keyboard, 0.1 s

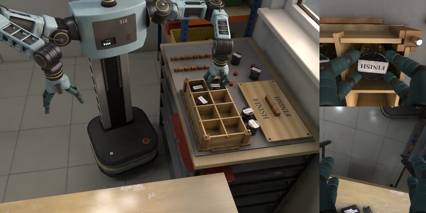R -355 774 752, 0 100 0, 91 0 42, 112, tips 19 -66 131, 19 66 131, -19 66 131, -19 -66 131. L 283 898 1000, 0 100 0, 99 0 16, 34, tips 19 25 131, 19 -25 131, -19 -25 131, -19 24 131. Base. Camera 980, 1 72 69, 100 -2 0

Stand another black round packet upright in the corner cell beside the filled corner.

L> r1 z4 thumb 0 3 0 index 0 -2 0 middle 0 -2 0 ring 0 3 0
